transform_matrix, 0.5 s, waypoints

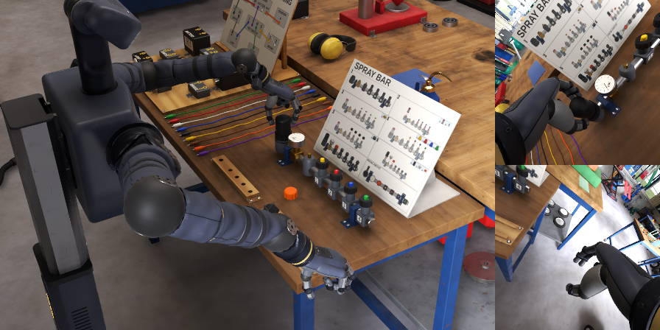R 338 -467 982, 1 1 -100, 98 -18 1, 48, tips 15 15 125, 24 78 125, 6 78 126, -10 40 66, -21 39 59. L 611 207 979, -1 0 -100, -95 31 1, 47, tips 15 -16 125, 24 -78 126, 6 -77 125, -10 -42 58, -22 -41 53. Base. Camera -232 -1348 1985, 35 76 -55, 89 -45 -5
right matrix: 0.179 0.984 0.006 0.338 0.984 -0.179 0.005 -0.467 0.006 0.005 -1.000 0.982; gripper: 0.048; thumb: 0.015 0.015 0.125; index: 0.024 0.078 0.125; middle: 0.006 0.078 0.126; ring: -0.010 0.040 0.066; little: -0.021 0.039 0.059
left matrix: -0.312 -0.950 -0.010 0.611 -0.950 0.312 0.003 0.207 0.001 0.010 -1.000 0.979; gripper: 0.047; thumb: 0.015 -0.016 0.125; index: 0.024 -0.078 0.126; middle: 0.006 -0.077 0.125; ring: -0.010 -0.042 0.058; little: -0.022 -0.041 0.053
base: 0.000 0.000 0.000

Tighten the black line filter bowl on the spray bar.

right matrix: 0.179 0.984 0.006 0.337 0.984 -0.179 0.006 -0.468 0.007 0.005 -1.000 0.982; thumb: 0.015 0.016 0.125; index: 0.024 0.077 0.125; middle: 0.006 0.078 0.125
left matrix: 0.360 -0.933 -0.003 0.612 -0.933 -0.360 0.001 0.206 -0.002 0.002 -1.000 0.980; gripper: 0.027; thumb: 0.015 -0.022 0.125; index: 0.024 -0.070 0.126; middle: 0.007 -0.071 0.125; ring: -0.010 -0.041 0.066; little: -0.022 -0.039 0.060
base: 0.000 0.000 0.001
